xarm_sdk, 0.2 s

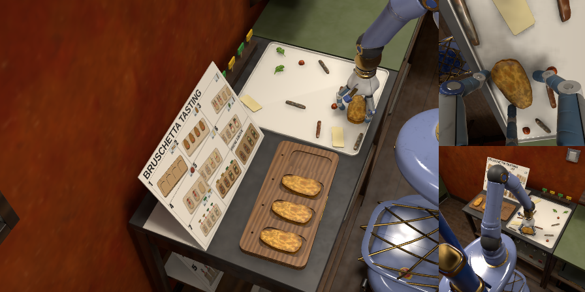R 367 -60 26, -1 0 -100, 72 -70 -1, 82, tips 0 -50 148, 42 24 147, -42 25 146. Base. Camera 186 1116 1309, 31 -54 -78, -90 -43 -7
arm.set_servo_cartesian([366.8, -59.8, 26.1, -179.6, 0.4, 45.8])
arm.set_gripper_position(493)
arm.move_thumb(0.0, -50.3, 147.6)
arm.move_index(42.0, 24.2, 146.6)
arm.move_middle(-42.2, 24.6, 146.4)
base.move(0.0, 0.0, 0.0)

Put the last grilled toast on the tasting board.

arm.set_servo_cartesian([369.4, -58.6, 22.3, -180.5, 0.2, 45.6])
arm.set_gripper_position(490)
arm.move_thumb(0.0, -48.8, 147.4)
arm.move_index(41.9, 24.7, 146.5)
arm.move_middle(-41.9, 24.5, 146.4)
base.move(0.0, -0.1, 0.0)
